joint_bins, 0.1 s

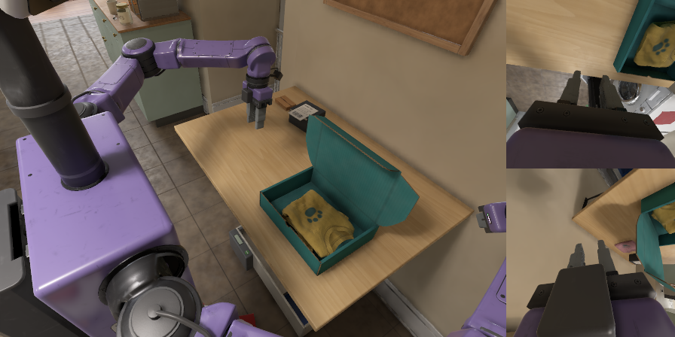R joints 92 57 101 69 72 80 -68, 687 -388 310, 53 24 -81, -74 59 -31, 28. L joints 102 49 84 92 66 116 4, 522 229 248, -10 -7 -99, -1 -100 7, 37. Torso joints 841. Base. Camera 97 -404 795, 39 59 -71, 83 -55 0

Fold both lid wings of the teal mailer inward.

129 123 128 118 138 144 107 75 128 128 128 128 128 128 128 101 128 128 128 128
